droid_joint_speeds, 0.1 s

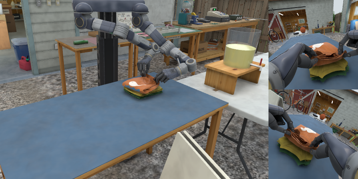R joints -48 81 -119 51 69 -111 163, 388 143 82, 40 -15 -91, 47 -81 34, 0, tips 15 41 123, 24 56 125, 6 56 125, -10 43 55, -22 42 50. L joints 37 56 -57 37 111 -96 -69, 514 182 84, -39 -52 -76, -38 84 -39, 0, tips 21 -43 123, 26 -59 126, 7 -48 122, -10 -43 56, -22 -42 51. Torso joints 567. Base. Camera 1772 -441 639, -86 32 -41, 33 94 3

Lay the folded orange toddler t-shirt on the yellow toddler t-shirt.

[-0.19, -0.13, -0.07, -0.31, -0.03, -0.06, -0.15, 1.00, 0.000, 0.000, 0.000, 0.000, 0.000, 0.000, 0.000, 0.000, 0.000, 0.000, 0.000, 0.000, 0.000, 0.000, 0.000, -0.03, -0.06, 0.11, -0.24, 0.10, -0.04, -0.23, 1.00, 0.000, 0.000, 0.000, 0.000, 0.000, 0.000, 0.000, 0.000, 0.000, 0.000, 0.000, 0.000, 0.000, 0.000, 0.000, 0.000, 0.000, 0.000, 0.00]
